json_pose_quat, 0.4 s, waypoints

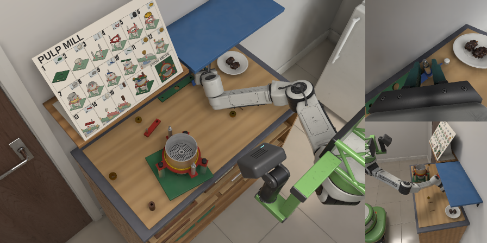R 1066 -181 86, 70 -43 -57, -52 -85 0, 30. Base. Camera 341 601 1359, 39 -36 -85, -68 -74 0
{"arm": {"position": [1.066, -0.181, 0.086], "rotation": [0.125, 0.854, -0.240, 0.446], "gripper": 0.030}, "base": [0.000, 0.000, 0.000]}

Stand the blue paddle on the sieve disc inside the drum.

{"arm": {"position": [1.067, -0.182, 0.087], "gripper": 0.000}}
